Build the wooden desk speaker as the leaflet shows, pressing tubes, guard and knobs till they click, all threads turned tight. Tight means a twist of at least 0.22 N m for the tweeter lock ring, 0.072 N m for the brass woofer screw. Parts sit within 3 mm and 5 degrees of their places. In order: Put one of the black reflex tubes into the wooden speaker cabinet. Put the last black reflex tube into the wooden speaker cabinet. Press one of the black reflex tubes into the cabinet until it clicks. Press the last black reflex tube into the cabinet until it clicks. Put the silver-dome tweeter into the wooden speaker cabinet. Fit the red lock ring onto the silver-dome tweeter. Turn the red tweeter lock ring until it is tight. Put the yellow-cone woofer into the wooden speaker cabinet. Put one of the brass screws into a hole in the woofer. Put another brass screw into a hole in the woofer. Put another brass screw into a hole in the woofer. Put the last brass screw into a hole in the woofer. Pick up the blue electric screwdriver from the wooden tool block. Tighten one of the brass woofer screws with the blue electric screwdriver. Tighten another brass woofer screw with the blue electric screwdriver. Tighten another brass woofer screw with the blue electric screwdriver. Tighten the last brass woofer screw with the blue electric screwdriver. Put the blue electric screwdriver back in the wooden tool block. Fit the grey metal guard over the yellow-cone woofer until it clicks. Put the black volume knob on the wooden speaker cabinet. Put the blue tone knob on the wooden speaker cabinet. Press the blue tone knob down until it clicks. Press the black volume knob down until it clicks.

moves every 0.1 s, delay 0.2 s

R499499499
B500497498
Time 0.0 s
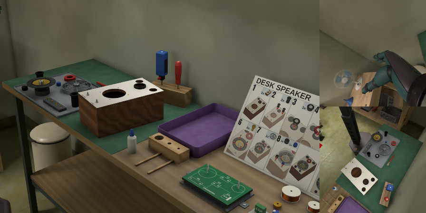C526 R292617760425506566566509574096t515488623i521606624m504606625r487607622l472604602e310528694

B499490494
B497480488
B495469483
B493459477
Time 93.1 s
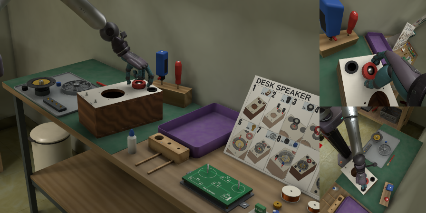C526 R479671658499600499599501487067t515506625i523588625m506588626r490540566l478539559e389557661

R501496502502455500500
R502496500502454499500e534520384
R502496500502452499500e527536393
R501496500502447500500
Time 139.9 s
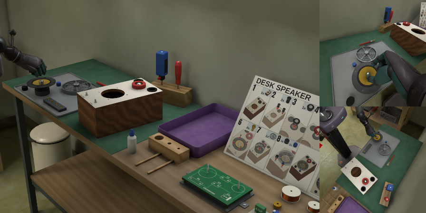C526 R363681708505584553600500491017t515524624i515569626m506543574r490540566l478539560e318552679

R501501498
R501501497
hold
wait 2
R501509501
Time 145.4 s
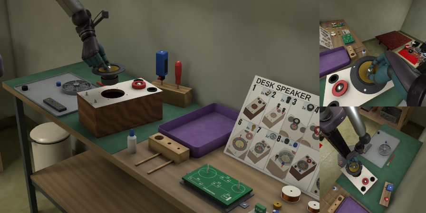C526 R451652643553584491484500401008t518530624i519561626m506545563r490543556l478542551e374538656

hold
hold
hold
hold
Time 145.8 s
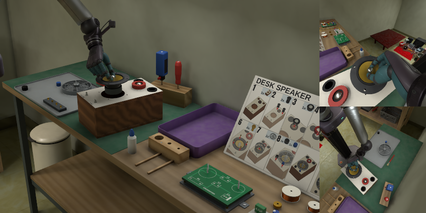C526 R453659641552584486475499403008t518530624i519561626m506545563r490543556l478542551e381547659

hold
hold
hold
hold
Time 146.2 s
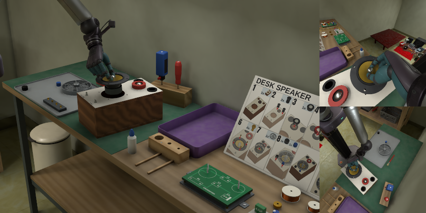C526 R453659641552584486475500403008t518530624i519561626m506545563r490543556l478542551e381547659

hold
hold
R498498499
hold
hold
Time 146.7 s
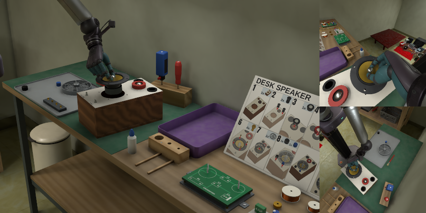C526 R453659641552584486475500403008t518530624i519561626m506545563r490543556l478542551e381547659

hold
R499499500500502501500
R499501501501503502500
R499502502501504503500
R498502501500503503500t506522492
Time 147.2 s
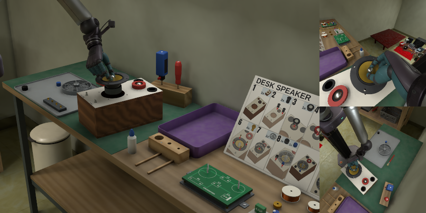C526 R453659641552584486475500403008t518530624i519561626m506545563r490543556l478542551e381547659

R498501501500502502500
R499501500
R499503499
R499507499t501522493
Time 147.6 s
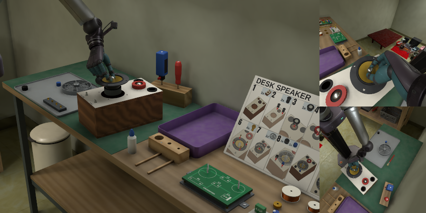C526 R452661642548586484471499404008t519530625i519561626m506545563r490543556l478542551e383548659

R499513499
R499517499
R499520499
R499520499
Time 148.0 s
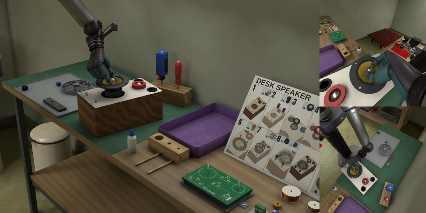C526 R452664642548586484471499404008t521530625i519561626m506545563r490543556l478542551e384550659

R499519499
R499516499t500522492
R499510499
Re500507505
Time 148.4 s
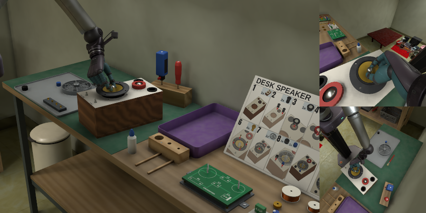C526 R452670642548586484471499404008t521530625i519561626m506545563r490543556l478542551e387555662

R499500499
hold
hold
hold
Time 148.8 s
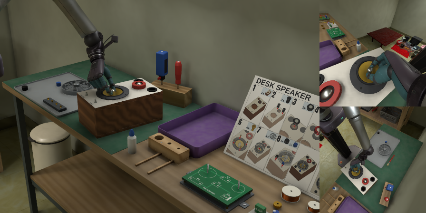C526 R452674642548586484471499404008t520530625i519561626m506545563r490543556l478542551e388558663

hold
hold
hold
R500498499499497500500
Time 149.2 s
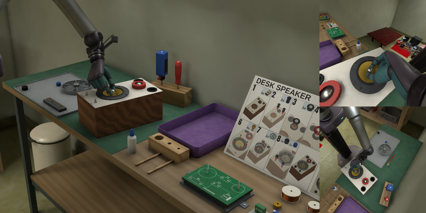C526 R452675642548586484471499404008t520530625i519561626m506545563r490543556l478542551e388558663

R500498498499493500500
R500498498498489501500
R499497498498488501500t500522492
R499497498498489501500
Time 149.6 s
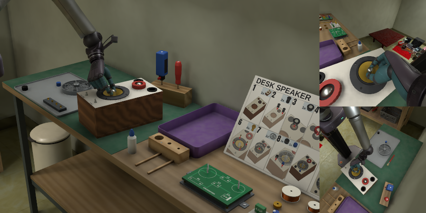C526 R453675642549586486476498403008t520530625i519561626m506545563r490543556l478542551e387558663

R499498498498492501500
hold
hold
hold
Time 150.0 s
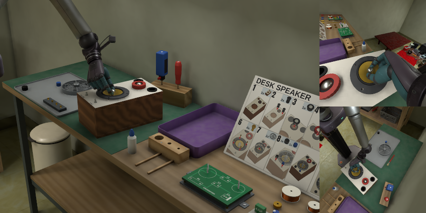C526 R453674642549587490488495401008t518530625i519561626m506545563r490543556l478542551e385557664

hold
hold
hold
hold
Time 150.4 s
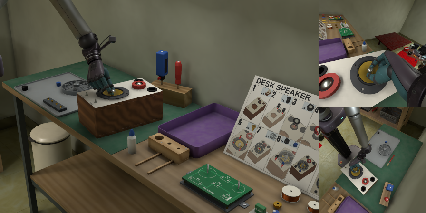C526 R453675642549587490488495401008t518530625i519561626m506545563r490543556l478542551e385557664

R500498499501501500500
R500497499502503500500
R499497499503504500500
R499498499503504500500
hold
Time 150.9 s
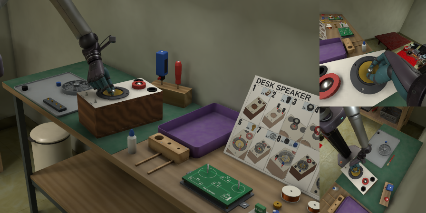C526 R453675642548587490488495401008t518530625i519561626m506545563r490543556l478542551e386557664

R499498500
hold
hold
hold
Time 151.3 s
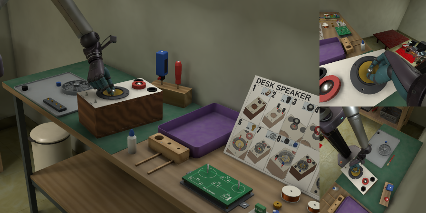C526 R453674642548587490484498401008t518530625i519561626m506545563r490543556l478542551e386556662

hold
hold
R499498499500501499500
R499499499500502499500
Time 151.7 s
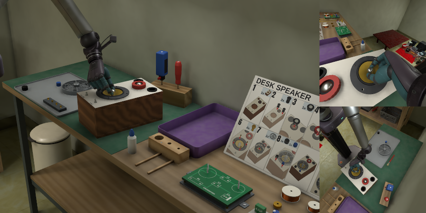C526 R453674642548587490484498401008t518530625i519561626m506545563r490543556l478542551e386556662

hold
R499500499
R499500499500501500500
R499500499
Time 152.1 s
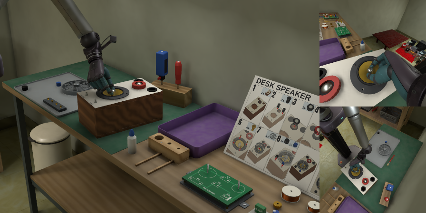C526 R453675642548587489482498402008t518530625i519561626m506545563r490543556l478542551e386556663

Re499503503
hold
hold
hold
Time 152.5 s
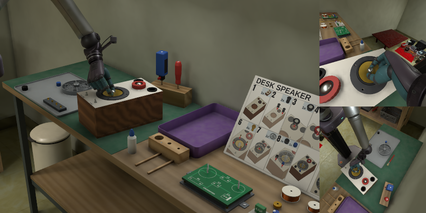C526 R453675642548587489481498402008t518530625i519561626m506545563r490543556l478542551e387557663

hold
hold
hold
R500498499
R500498500
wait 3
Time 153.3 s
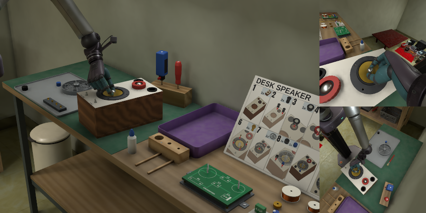C526 R453675642548587489481498402008t518530625i519561626m506545563r490543556l478542551e386557663

hold
hold
Rt503522492
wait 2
R500499499t502512497i500488496
Rt499500500i500499500
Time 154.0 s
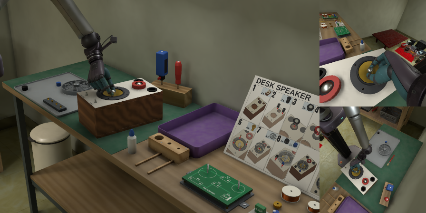C526 R453675642548587489481498402008t518530625i519561626m506545563r490543556l478542551e386557663

Rt500498500i500502500
Rt500496500i501504500
Rt500493499i500508499m500499503r500499502l500499501
R499500499t498494499i498508499m500499506r500498506l501498505
Rt498498500i497504500m500500507r500499504l500499503
Rt498501500i497501500m500500506r500499503l501498505
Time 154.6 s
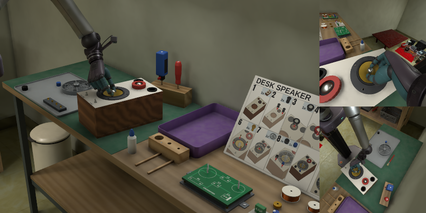C526 R453675642548587489481498402014t518526625i519566626m506544563r490542556l478542551e386557663

Rt498502500i498499500m500500506r500499505l500500503
Rt499507499i500494499l501499504
Rt500509498i501492498m500500499r500500501l501500500
Rt500499500i499500500m500500501r500500502l501499502
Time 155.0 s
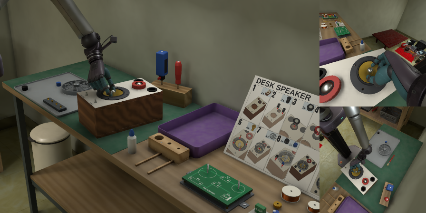C526 R453675642548587489481498402018t516524624i516570626m506544571r490540561l478540556e386557663

R500496499
R500491498t499494501i499505501l500500502
R500487499t500498501l500500501
R499486499
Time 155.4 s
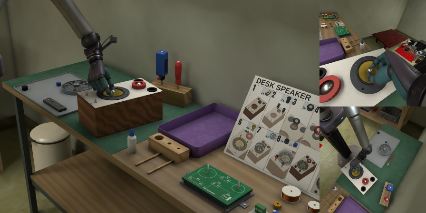C526 R453675642548587489481498402014t515526624i515567625m506543573r490540565l479539559e386557663

R499489499
hold
hold
hold
